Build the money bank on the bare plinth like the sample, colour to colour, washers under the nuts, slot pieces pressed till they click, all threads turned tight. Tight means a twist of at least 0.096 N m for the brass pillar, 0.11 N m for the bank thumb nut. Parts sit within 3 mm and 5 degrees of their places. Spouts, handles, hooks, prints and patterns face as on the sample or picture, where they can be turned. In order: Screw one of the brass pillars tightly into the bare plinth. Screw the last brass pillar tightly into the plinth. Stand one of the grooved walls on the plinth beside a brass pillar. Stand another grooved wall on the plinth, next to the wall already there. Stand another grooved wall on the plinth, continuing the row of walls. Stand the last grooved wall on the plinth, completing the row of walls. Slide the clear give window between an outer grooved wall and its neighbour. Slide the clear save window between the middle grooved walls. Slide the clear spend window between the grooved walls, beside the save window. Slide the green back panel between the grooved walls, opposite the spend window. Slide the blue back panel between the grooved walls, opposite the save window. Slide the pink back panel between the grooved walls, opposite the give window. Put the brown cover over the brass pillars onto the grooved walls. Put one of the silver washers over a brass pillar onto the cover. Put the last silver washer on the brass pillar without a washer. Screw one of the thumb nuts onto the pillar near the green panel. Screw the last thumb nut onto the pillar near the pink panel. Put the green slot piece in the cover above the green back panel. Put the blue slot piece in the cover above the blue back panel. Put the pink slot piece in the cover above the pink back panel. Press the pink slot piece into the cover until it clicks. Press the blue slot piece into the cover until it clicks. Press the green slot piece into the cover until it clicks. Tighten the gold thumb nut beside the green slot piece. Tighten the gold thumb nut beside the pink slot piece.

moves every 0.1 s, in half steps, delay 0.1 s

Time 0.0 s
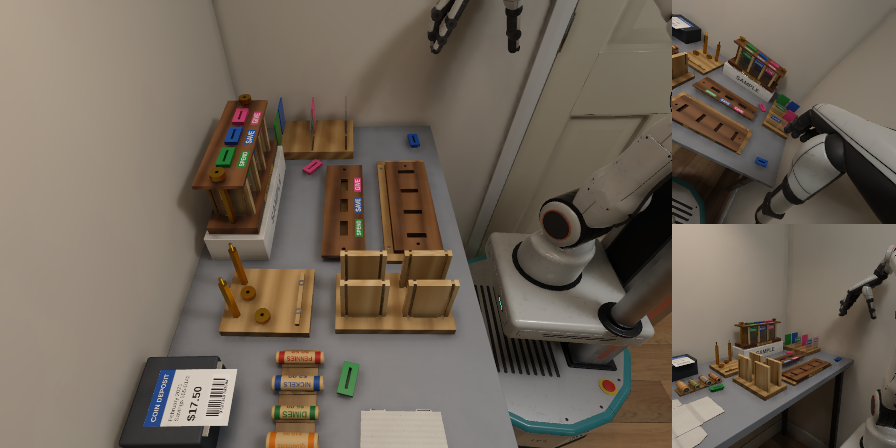C547 R566585459500600499400500509136t521485675i530648677m506649678r482650673l460647646e635572379

hold
R500496500
R500488500e500488500
R500476500e500474498
R500464500e500462498
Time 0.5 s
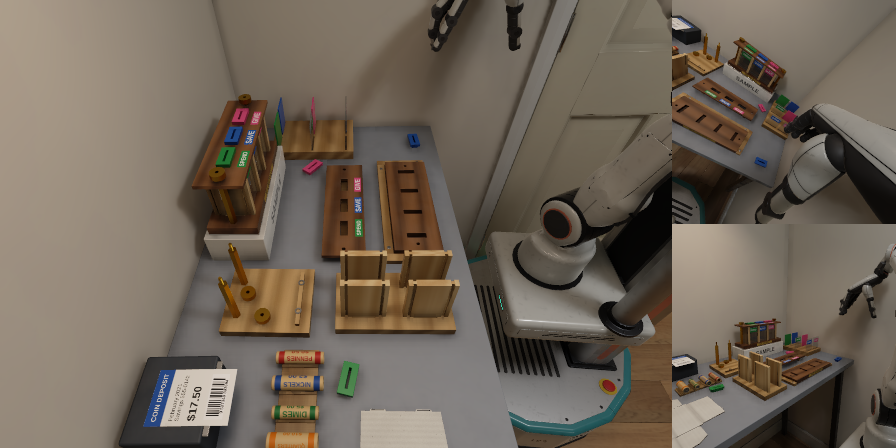C547 R566582459500600500400500509136t521485675i530648677m506649678r482650673l460647646e635569379

R500456500e500458502
R500446500e498458506
R500452500e498460504
R500460500e500460500
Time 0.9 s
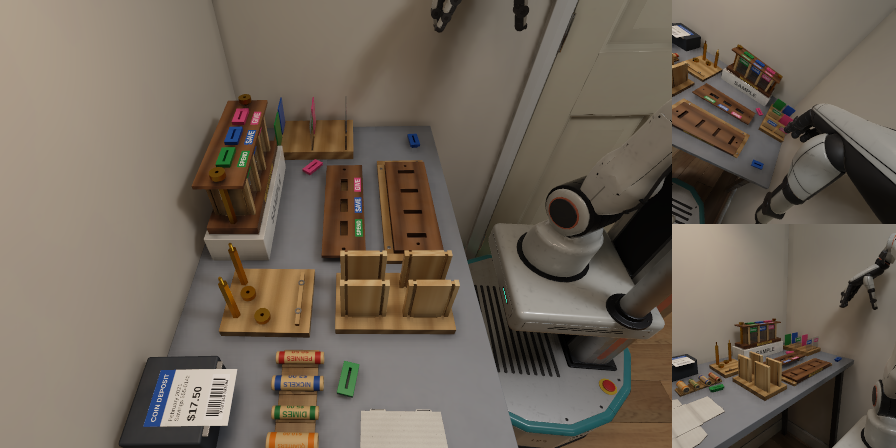C547 R566572459500600500400500509136t521485675i530648677m506649678r482650673l460647646e635560380

R500460500e500458500
R500458500e500458500
R500458500e500460500
R500462500e500460500
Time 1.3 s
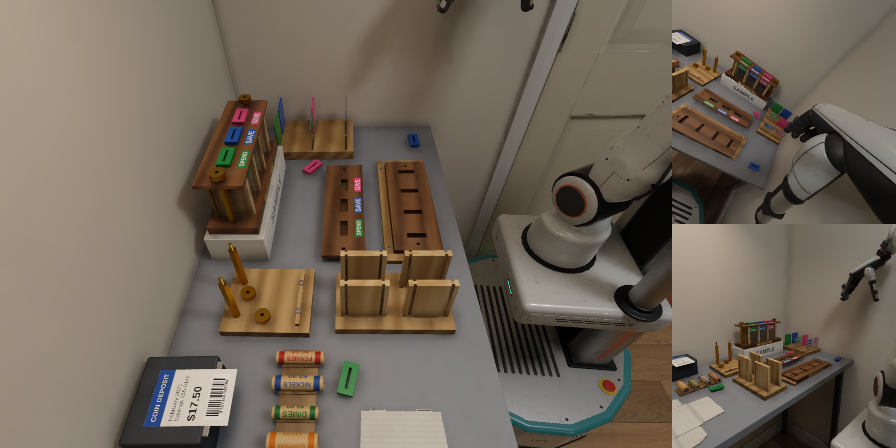C547 R566562459500600500400500509136t521485675i530648677m506649678r482650673l460647646e635551380

R500462500e500460500
R498460500e500460500
R500460500e500460500
R500460500e500460500
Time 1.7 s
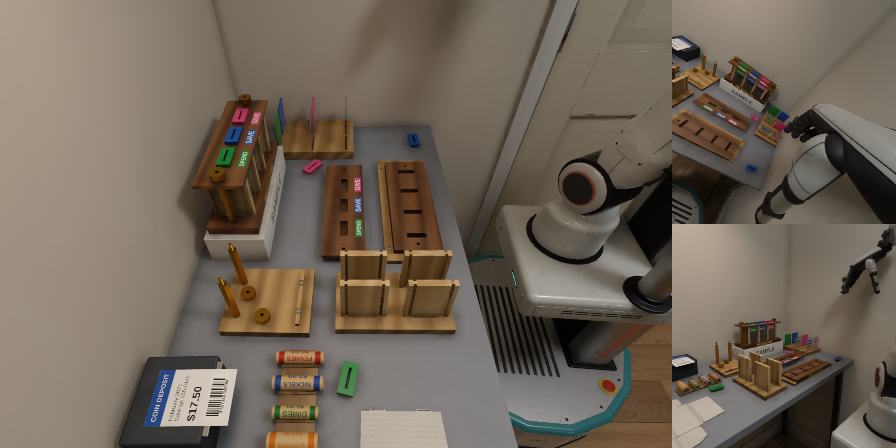C547 R566554459500600500400500509136t521485675i530648677m506649678r482650673l460647646e635542380

R500460500e500460500
R500460500e500460500
R500462500e500460498
R500464500e502460496
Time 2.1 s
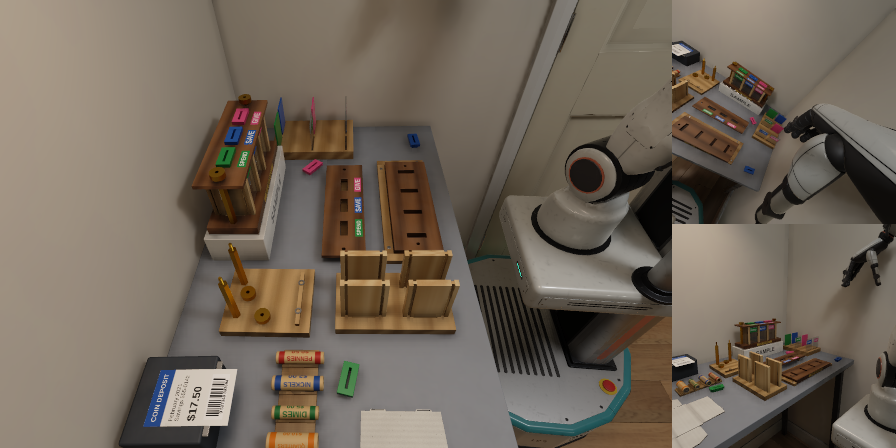C547 R566545459500600500400500509136t521485675i530648677m506649678r482650673l460647646e635533379

R500474500e502464494
R500486500e502478496
hold
hold
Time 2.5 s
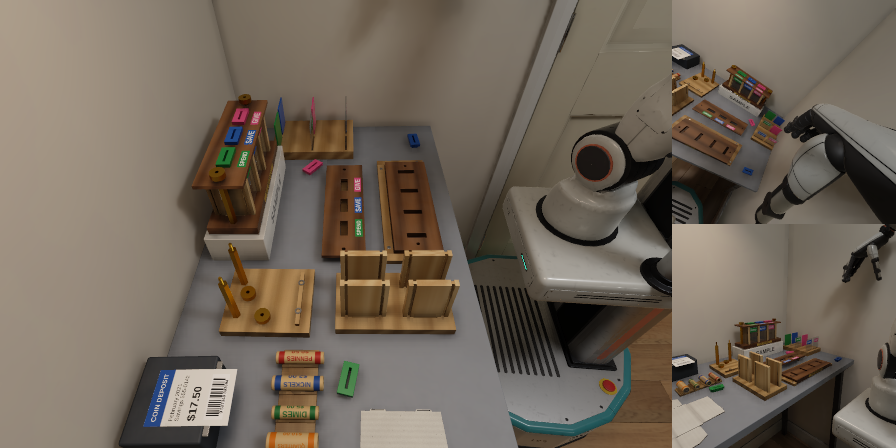C547 R566542459500600499400500509136t521485675i530648677m506649678r482650673l460647646e635528379

hold
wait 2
Rm500498500
Ri497500500m500479499r500489502l500498501
Ri494500500m500443482r500447494l502472509
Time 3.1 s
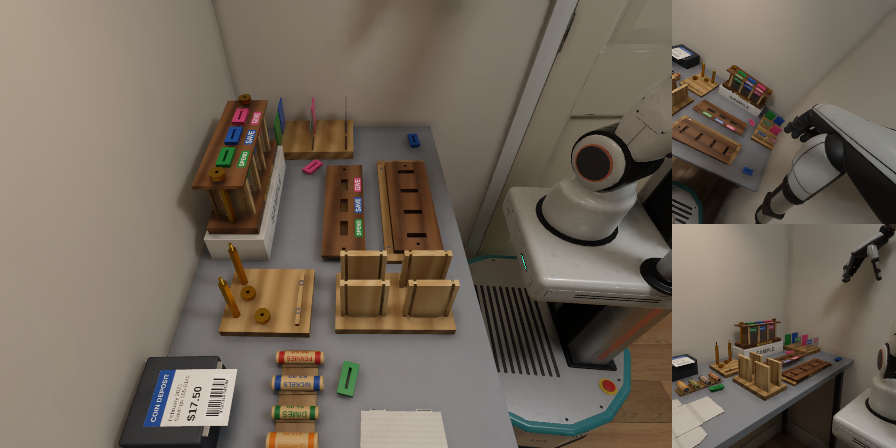C547 R566542459500600500400500509135t521485675i528648677m506633677r482641674l460644647e635528379

Ri493500499m502425449r502413457l508428497
Ri495500499m503442434r504429429l510414458
Rm503475452r502469434l506446433
Rr501495467l502485452
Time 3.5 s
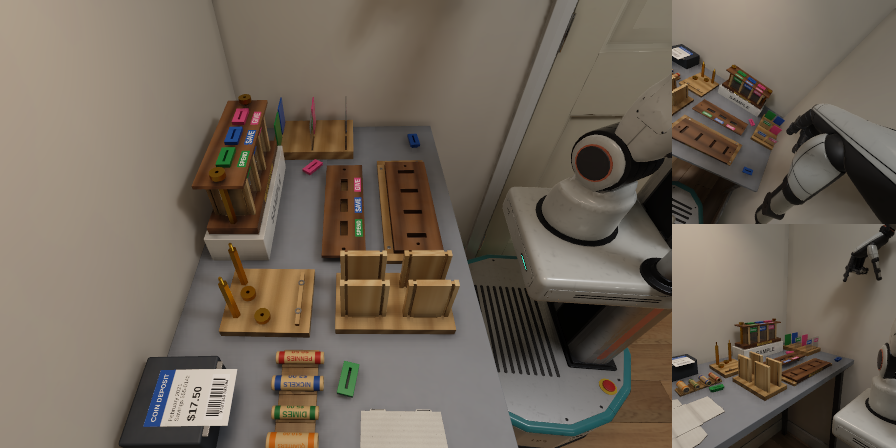C547 R566541459500600500400500509099t521484675i522648676m509562609r485557600l469553597e635528379

Rm500499494r501500491l500502479
Rr501500497
Rm500500499l501501496
Rr500500498l501500497
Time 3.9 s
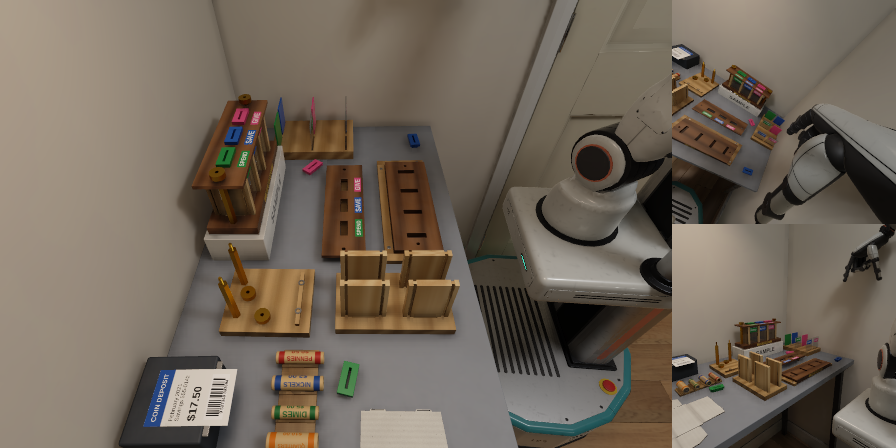C547 R566541459500600500400500509099t521484675i522648676m509562606r486557594l470555585e635528379

hold
R494500496500498500500t500504501i500488502
R483498485500490502500t500510501i500483502
R468502468500482502500t500512501i500483501
R451516451500474504500t500513500i500487500
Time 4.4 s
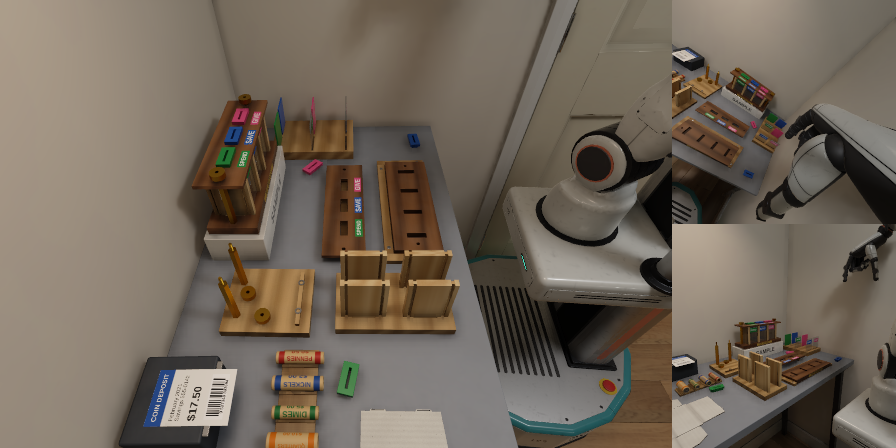C547 R562542455500600500400500501081t522494677i522631678m509562606r486557594l470555585e636528379

R438530438500470504500t500512500i500487500
R430538431500470504500t500513500i500487500
R428540429500472506500t500513500i500487494
R430540429498476506500t500512500i500488487
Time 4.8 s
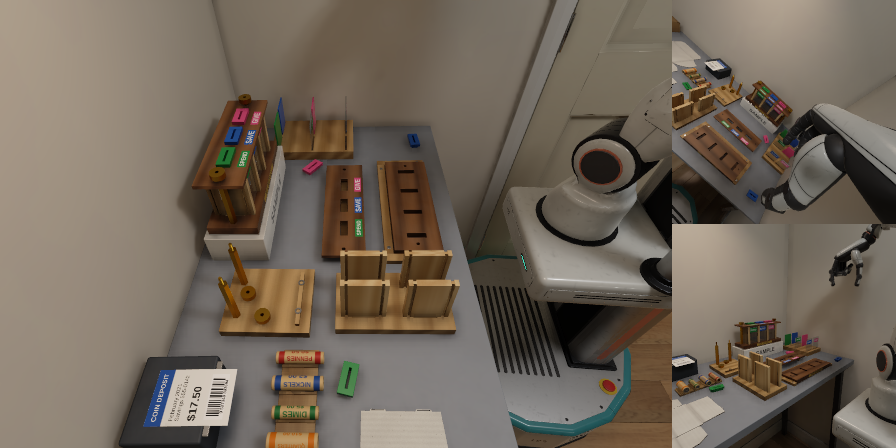C547 R548550440498600500402498479055t522510677i522613676m509562606r486557594l470555585e642529381

R430540429498478506500t500510499i501488480
R430540431498482506500t500509494i502489486
R430542431498484506500t500510486i502492493
R428542431498486506500t501509484i501497499
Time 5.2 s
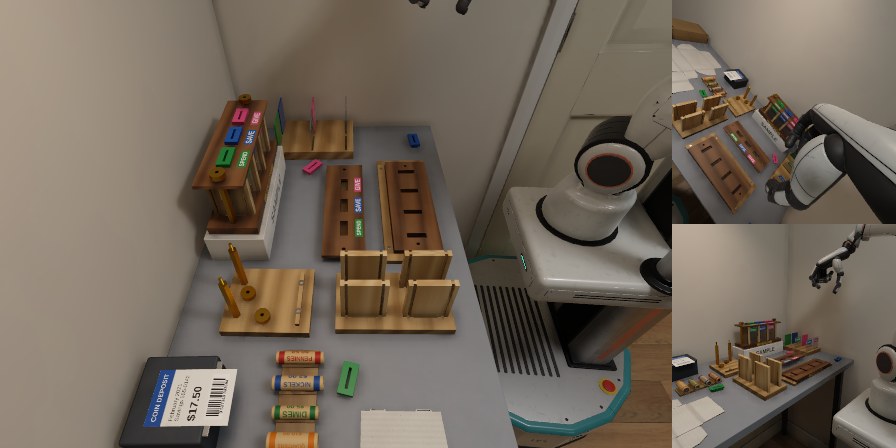C547 R530560422497600499407497463031t522527666i524597657m509562606r486557594l470555585e645529386

R428540431498490506500t500506487i500498499
R428540429496492504500t501508491
R428542431498492504500t501503496i500499500
R428542431498494506500t501502498
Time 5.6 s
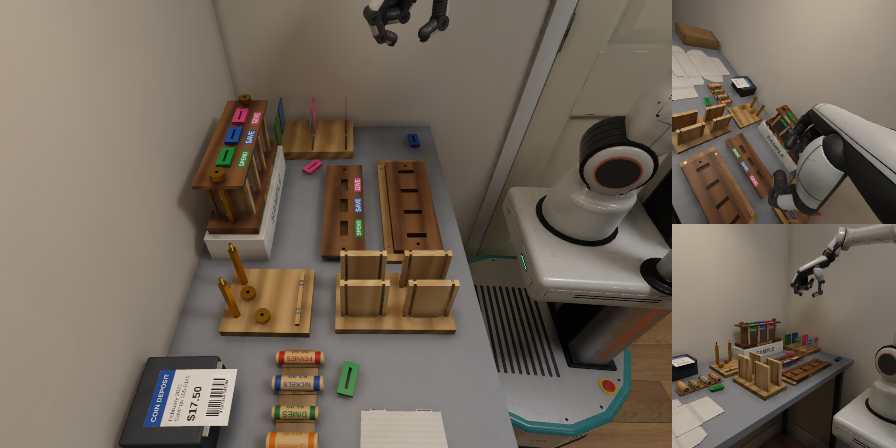C547 R517568408497600498410496458023t523534655i524596656m509562606r486557594l470555585e642527393

R430540431498494506500t501501499
R430540431t500503500
R428542431498498504500t500503499i500498499
R428542431498498504500t501506499i501494498m500500497r500501498l500501498
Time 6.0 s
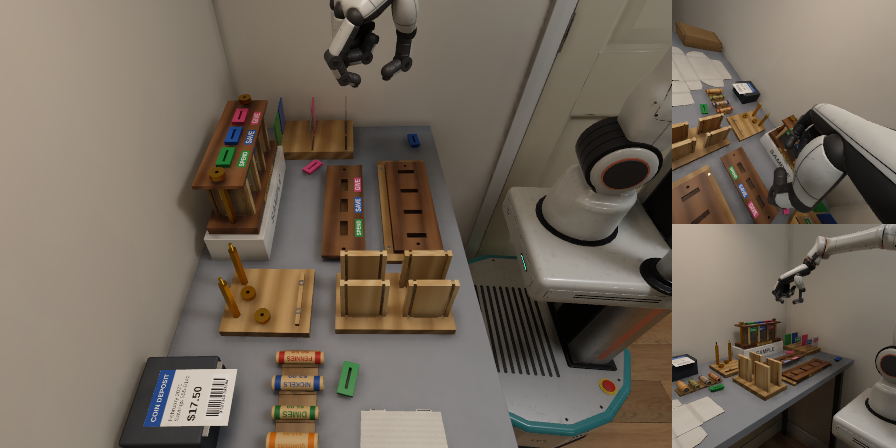C547 R501578392496600498411495454021t524536655i524596656m509562606r486557594l470555585e633526397

R428540431498498504500t500501500i500499500m500500499r499500500l500501500
R428540431t500500501i500502501m500500501l500500501
R428542431498498504500r500500501l500499501
R428540431
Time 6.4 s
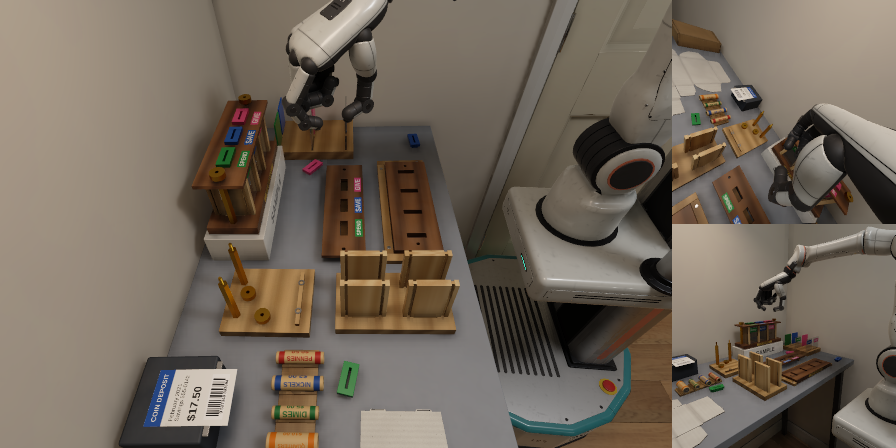C547 R484588374496600498412495452019t524538655i524595657m509562606r486557594l470555585e619526398

R428540431
R428542431
R428540431
R428540431
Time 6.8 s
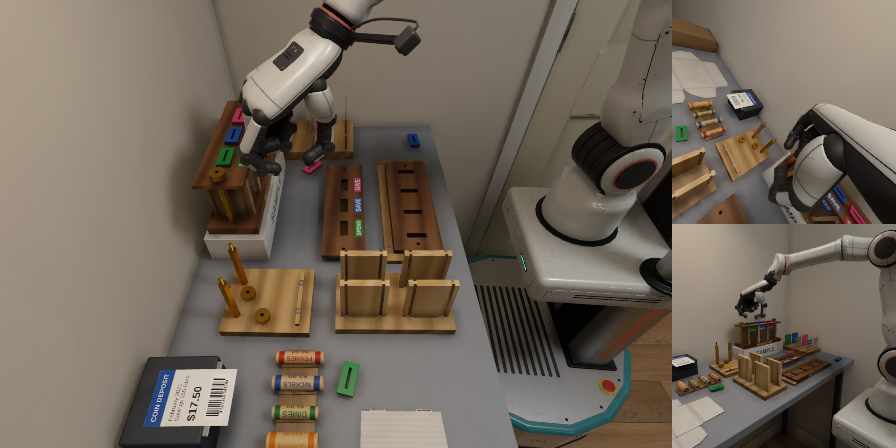C547 R470596360496600498412495452019t524538655i524596657m509562606r486557594l470555585e602529395

R428540431
R428542431
R428540431
R430542435
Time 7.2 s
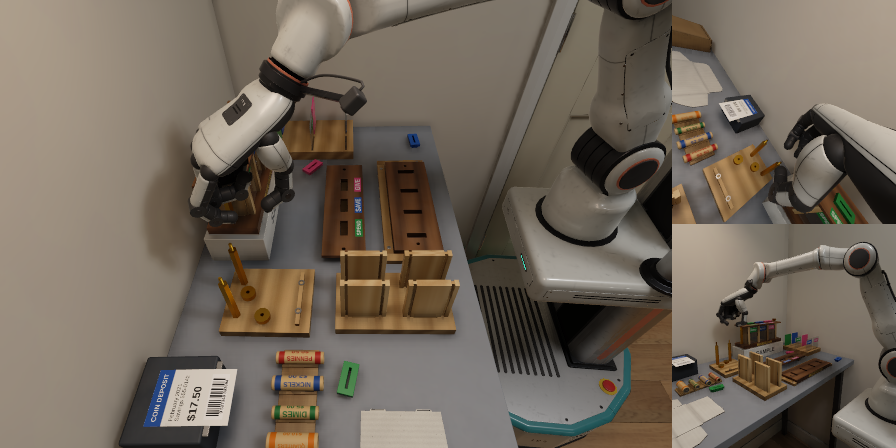C547 R452607342496600498412495452019t524538655i524596657m509562606r486557594l470555585e585537389

R438542442
R457538459
R475526478
R490512493
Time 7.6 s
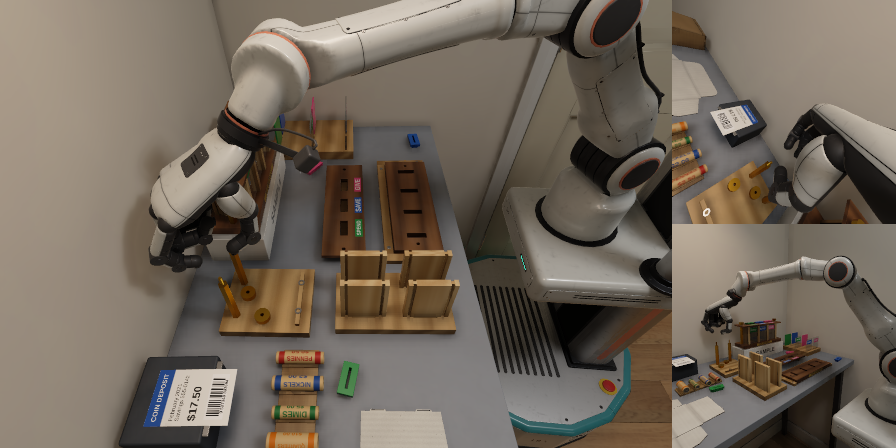C547 R444615334495600498412495452019t524538655i524596657m509562606r486557594l470555585e574545384

hold
hold
hold
hold
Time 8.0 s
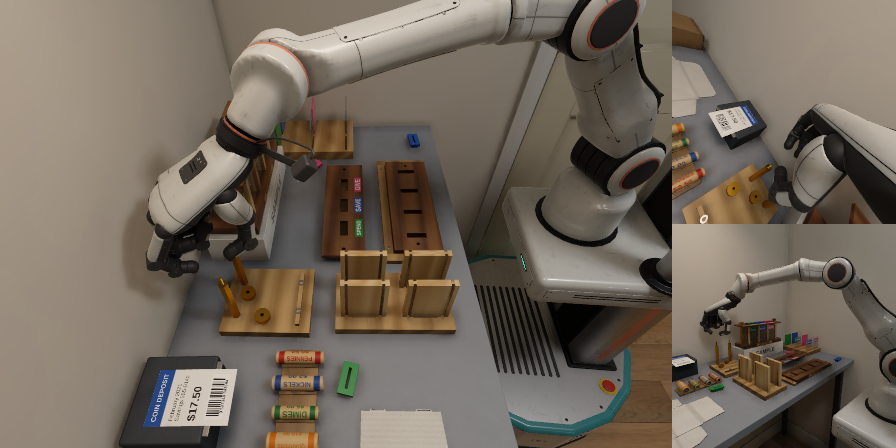C547 R444615334494600497412494453019t524538655i524596657m509562606r486557594l470555585e574545384

hold
hold
R504494504
hold
hold
R502498502
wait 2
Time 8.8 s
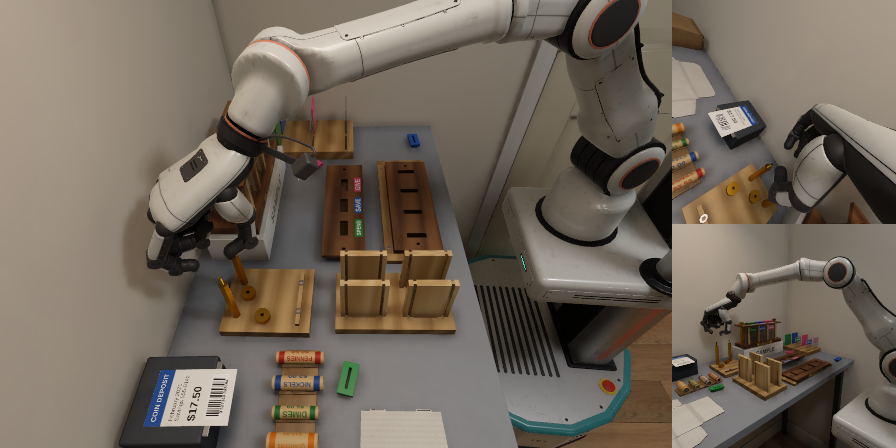C547 R444614334494600497412494453019t524538655i524596657m509562606r486557594l470555585e575544384

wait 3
R502512500
R502530498
R500546498
R500552500
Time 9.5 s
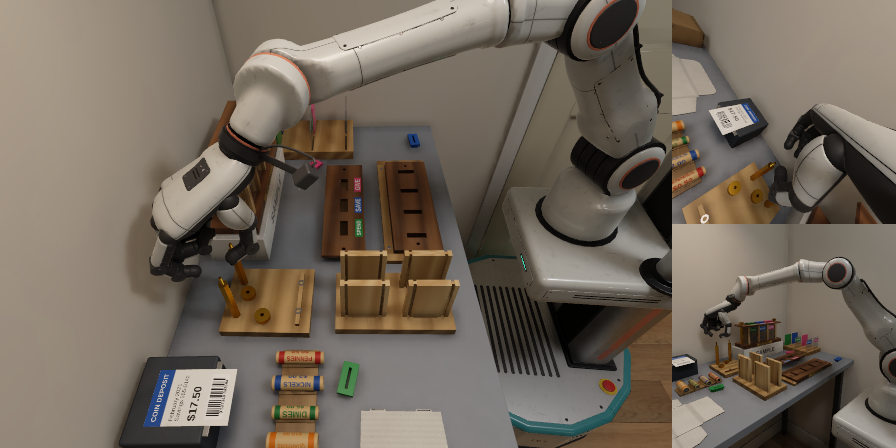C547 R444621334495600497412494453019t524538655i524596657m509562606r486557594l470555585e574545384

R502552502
R504548502
R502536502
R502524502
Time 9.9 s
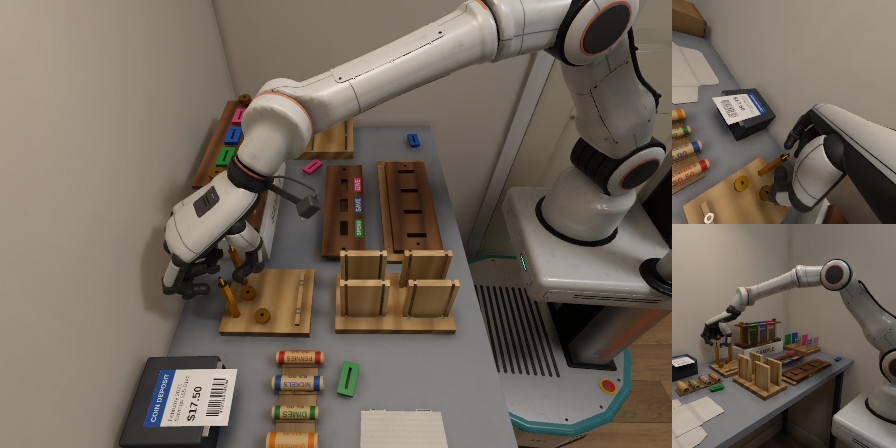C547 R444632334495600497412494453019t524538655i524596657m509562606r486557594l470555585e572546384

R502510502
hold
hold
hold
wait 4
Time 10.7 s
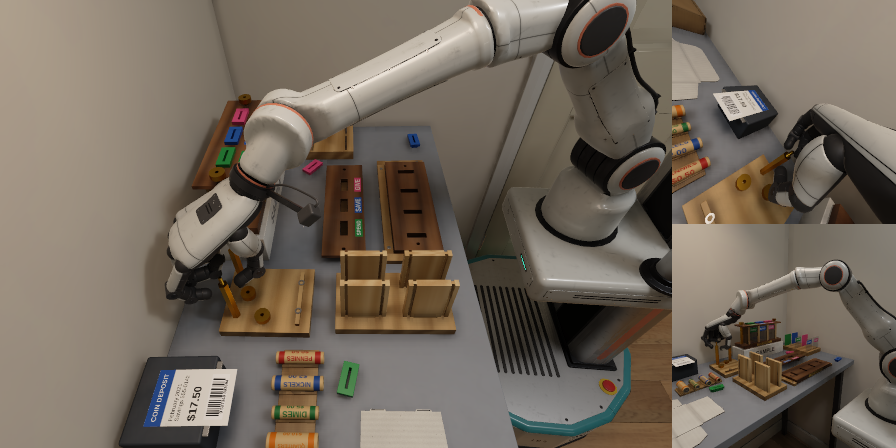C547 R444633334494600497412494453019t524538655i524596657m509562606r486557594l470555585e572547383

Rt500507500i500495500
hold
Ri500495500
Ri501495500
Ri501495500
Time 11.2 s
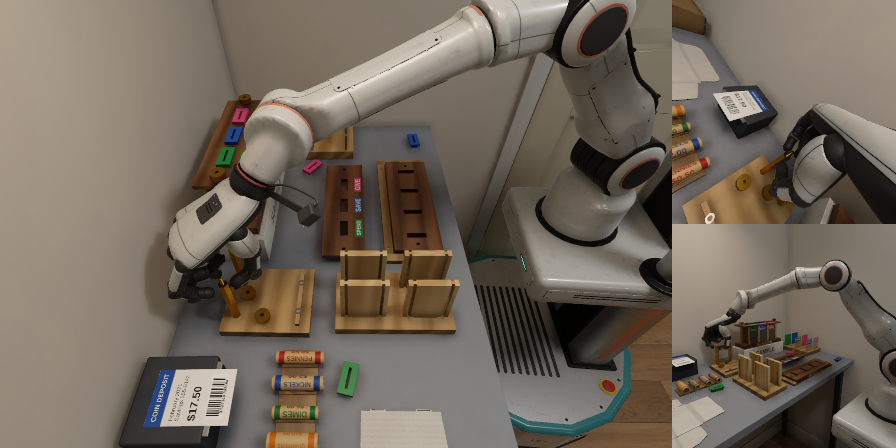C547 R444633334494600497412494453009t524545655i525589657m509562606r486557594l470555585e572547383

Rt501501500i501494500
Rt500503500i500495500
Rt500504500i500495500
Rt500504500i500494500
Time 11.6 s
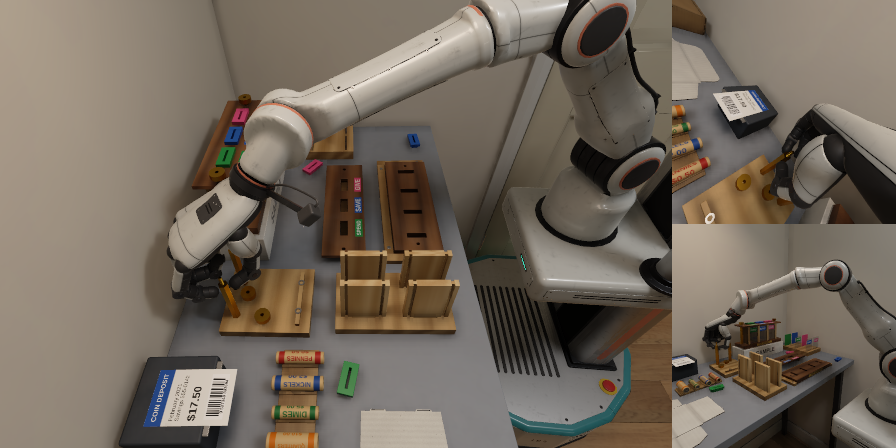C547 R444633334494600497412494453004t524547655i525583657m509562606r486557594l470555585e572547383

Rt500504500i501494500
Rt500499499i500499499
Rt501503497i501496497m500500498r500500499l501501499
Rt501508496i501492495m500499495r500500496l501501496
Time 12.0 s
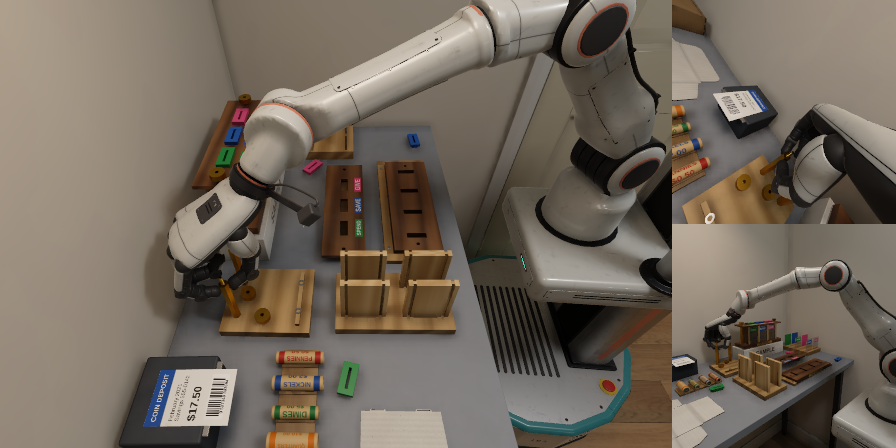C547 R444633334495600497412494453001t524548655i526580657m509562605r486557593l470555585e572547383

Rt501512495i502489494
R502490502m500500495r500500496l501501496
R502482502t502512495i502489495m500500495r500500496l501501496
R502468502r500500496
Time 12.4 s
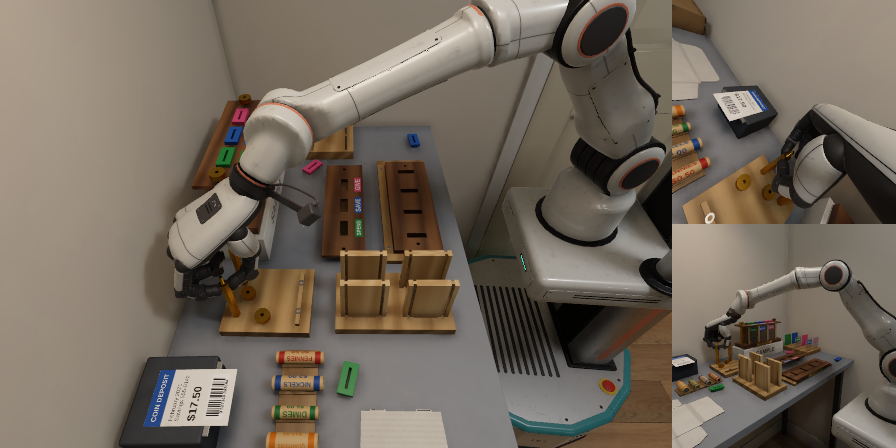C547 R444632334494600497412494453000t524550654i526579656m509561598r486557588l470557579e572546384

R502454502m500500496r500501496l500501497
R504450500m500500496r500501496l500501497
R502458500
R502474500m500501496r499501497l500501497
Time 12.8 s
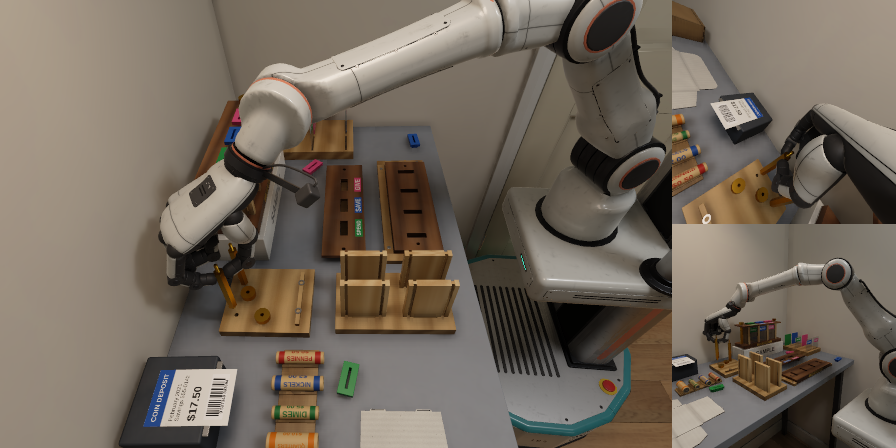C547 R444623334494600497412493453000t524550654i526579656m509561593r487558583l470558575e574545384

R502488502
Rm500501497r499502498l500501498
Rm500502498r500502498
hold
Rr500502499l500500499 B495500500
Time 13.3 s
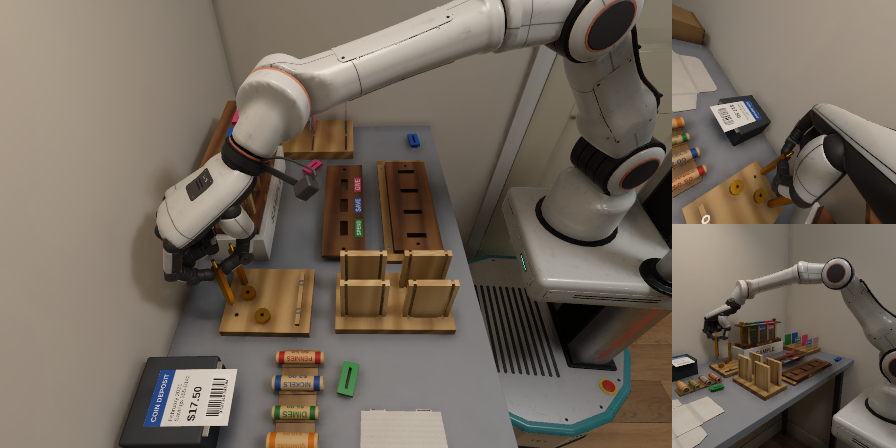C547 R444622334494600497412494453000t524550654i526579656m509564589r486560580l469559573e574545384

B483498500
B468497500
B459496500
B461497500
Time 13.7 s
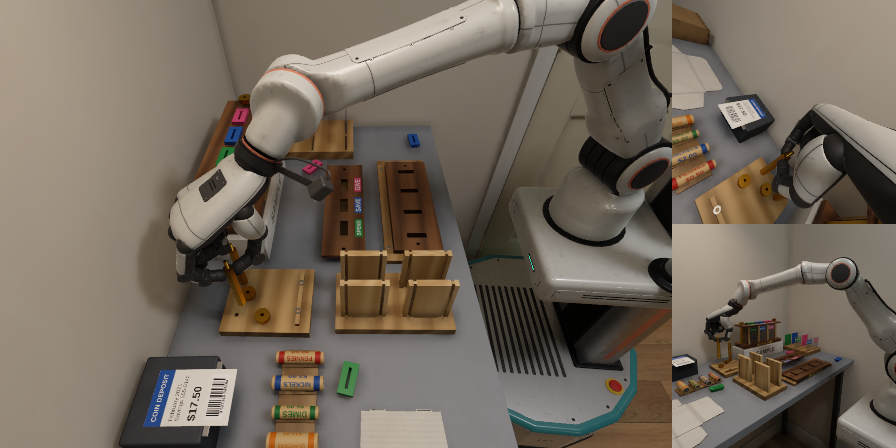C547 R456621334495600497412494453001t524550654i526579656m509564589r486561579l469559572e586545384

B472497500
hold
hold
hold
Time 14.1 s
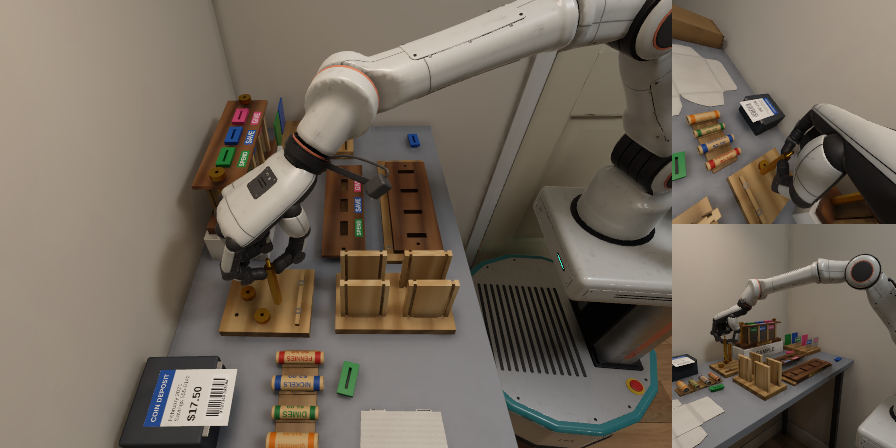C547 R463622334494600497412493453001t524550654i526579656m509564589r486561579l469559572e593545384

hold
hold
hold
hold
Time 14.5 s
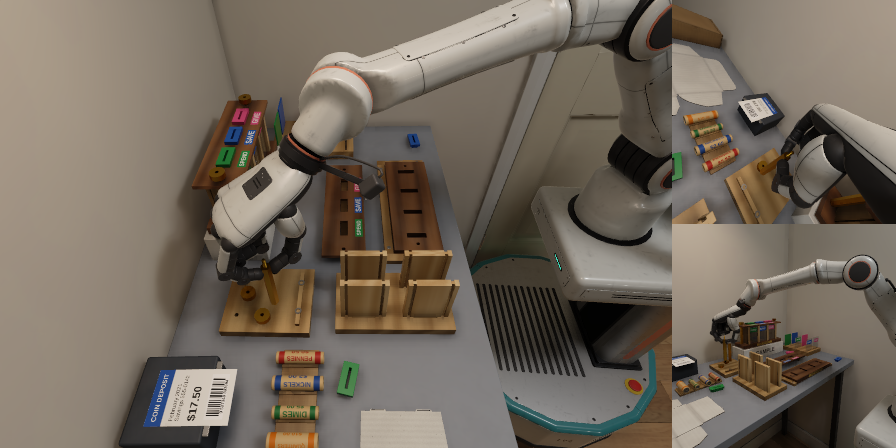C547 R463622334494600497412494453001t524550654i526579656m509564589r486561579l469559572e593545384

hold
R504476502500492500500
R510456505500482500500
R521436513500474500500
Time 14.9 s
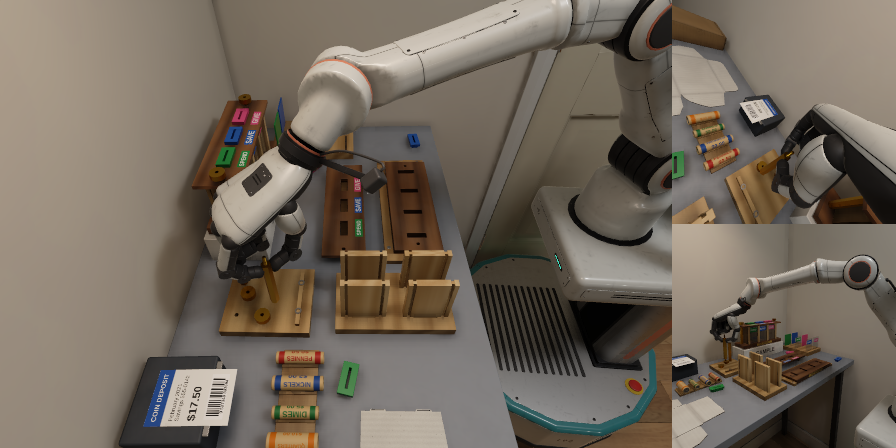C547 R464618334495600497415494447001t524550654i526579657m509564589r486561579l469559572e593545385

R535430520498468500500
R552434527498464500500
R564444534498462500500
R572456539500462498500
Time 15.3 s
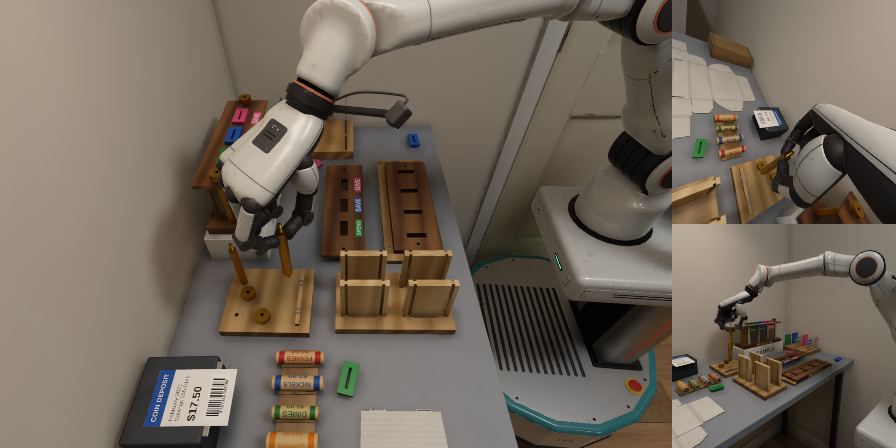C547 R474604340494600495432492427001t524550654i526579657m509564589r486561579l469559572e598540390

R576468539500462496500
R578478539498464496500
R579484543498464496500
R581486543500462496500
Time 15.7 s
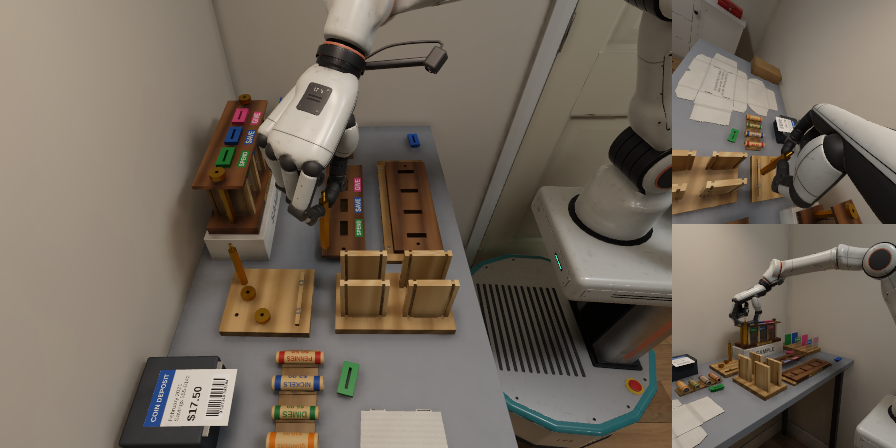C547 R490599348495600493455492411001t524550654i526579657m509564589r486561579l469559572e607535395

R582490541500462496500
R581496543500462496500
R581502543500462496500
R582508541502462494500
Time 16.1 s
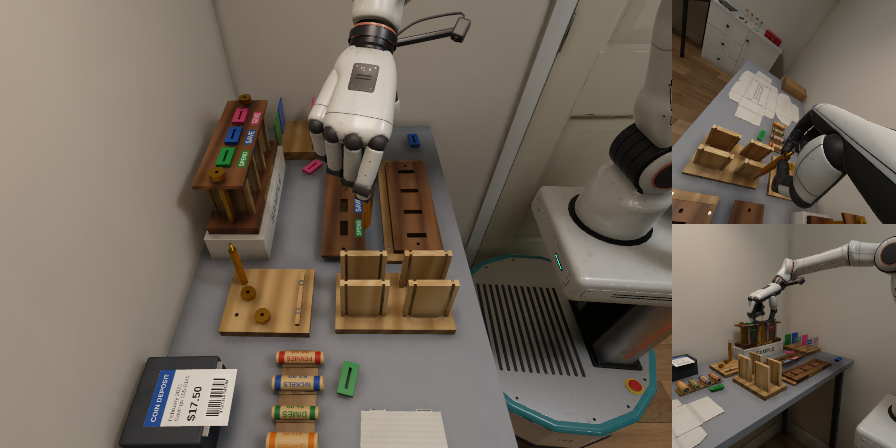C547 R507598358496600492482492402001t524550654i526579657m509564589r486561579l469559572e614532398

R580516541502462494500
R576526539500462494500
R572538537500462494500
R564550532502462494500
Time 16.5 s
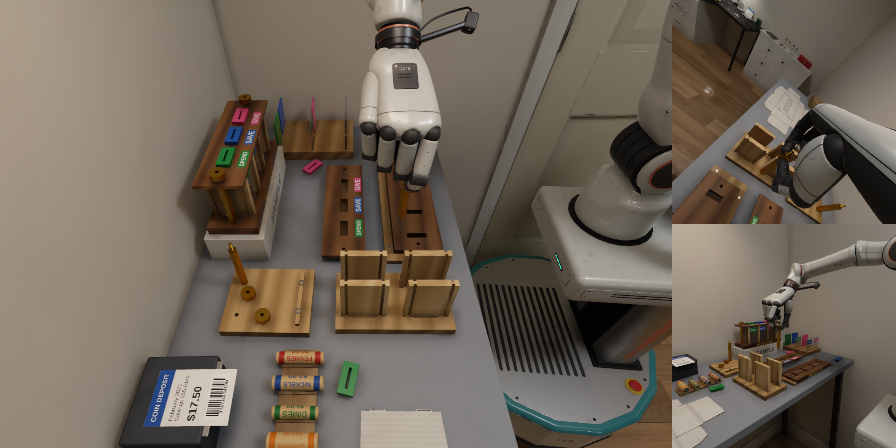C547 R523604366499600492510492401001t524550654i526579657m509564589r486561579l469559572e618530400

R552562527502464496500
R539574521502464496500
R527578514502464494500
R516566507500474494500
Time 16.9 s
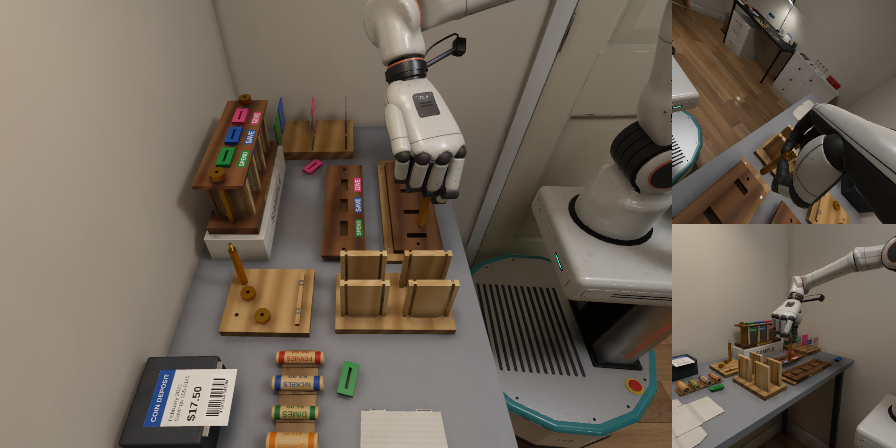C547 R532619371502600493537493407001t524550654i526579657m509564589r486561579l469559572e614532400

R508548503500484496500
R504524502
R502506502502498500500
hold
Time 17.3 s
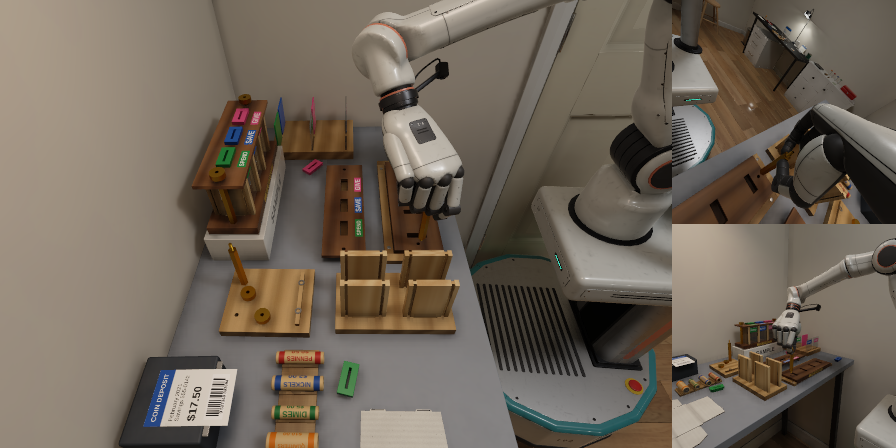C547 R532626372503600493543492410001t524550654i526579657m509564589r486561579l469559572e610533400

R504496500500500500500
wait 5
R502498500
hold
R502498500
hold
hold
hold
hold
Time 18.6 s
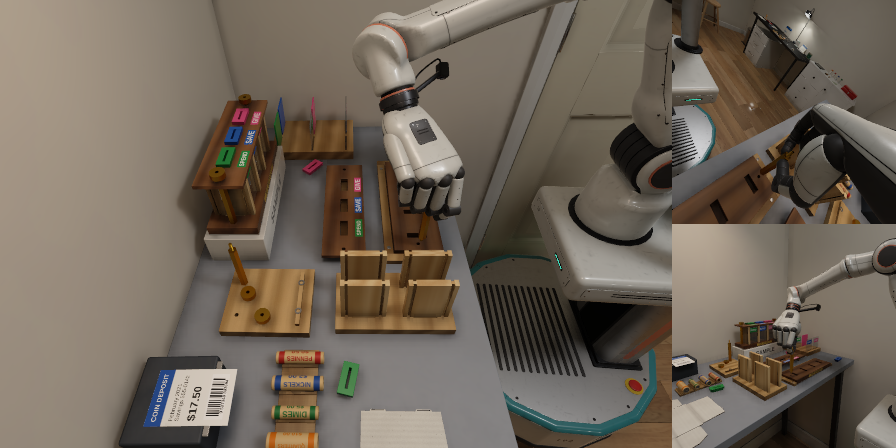C547 R533626371504600493543492410001t524550654i526579657m509564589r486561579l469559572e610533400

hold
R498504504
R496510506
R498510504
R500506502
R502506502
